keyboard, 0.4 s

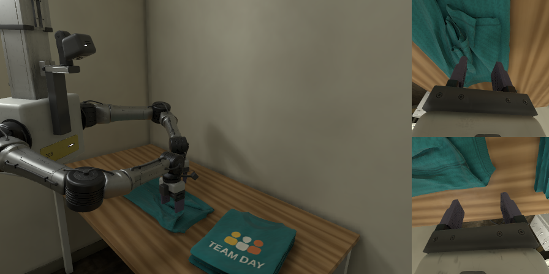R -115 568 956, 0 100 0, 70 0 -71, 74. L -114 576 1184, 0 100 0, 96 0 29, 50. Base. Camera 690, 1 29 96, 100 -3 0

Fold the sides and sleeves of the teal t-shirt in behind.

L> a36 f14 s5 q16
